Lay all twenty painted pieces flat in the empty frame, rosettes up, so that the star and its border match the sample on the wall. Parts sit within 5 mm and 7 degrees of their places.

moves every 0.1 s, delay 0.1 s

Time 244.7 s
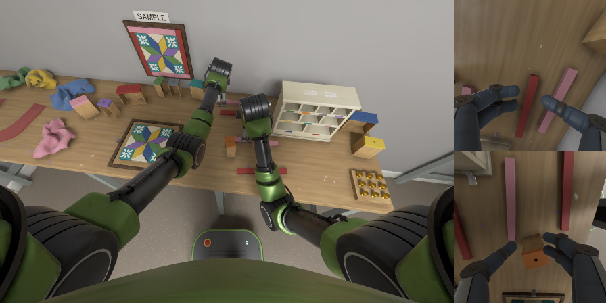C560 R521653357499600500499500400041t500470646i512528646m488528646e543652277 L495664416500600500493500600030t500524630i512477630m488477630e467620315 E500560

B505498460
B503499474
B502500488
hold
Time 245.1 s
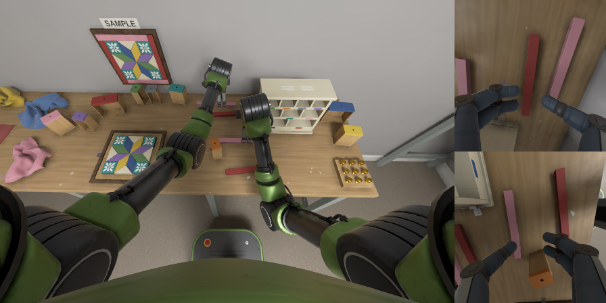C560 R521653357499600500499500400041t500470646i512528646m488528646e544652277 L495664416500600500492500600030t500524630i512477630m488477630e469620316 E500560

hold
hold
hold
hold
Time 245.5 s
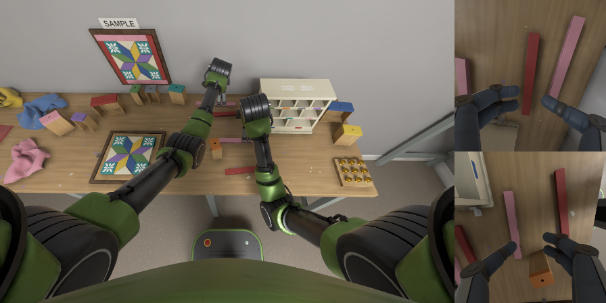C560 R522653357500600500499500400041t500470646i512528646m488528646e545652277 L495664416500600500493500600030t500524630i512477630m488477630e470620317 E500560

L501503499
L502509498
L503520498500501500500
L504529498
